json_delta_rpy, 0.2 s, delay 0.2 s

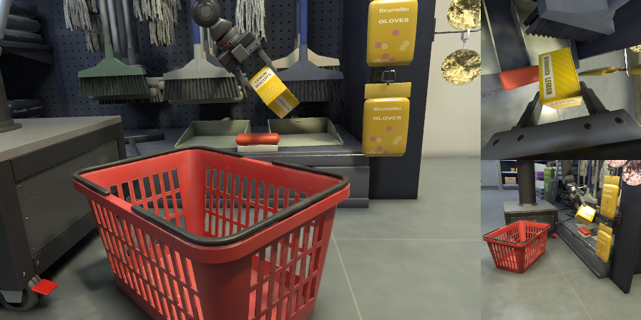R 647 271 384, 60 24 -76, 78 3 63, 69. Camera 689 -686 406, -11 96 -25, 99 10 -4

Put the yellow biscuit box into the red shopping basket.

{"arm": {"position": {"x": -14.4, "y": -42.3, "z": 6.6}, "rotation": {"roll": 1.2, "pitch": 2.2, "yaw": -5.0}, "grip": 0.53}}
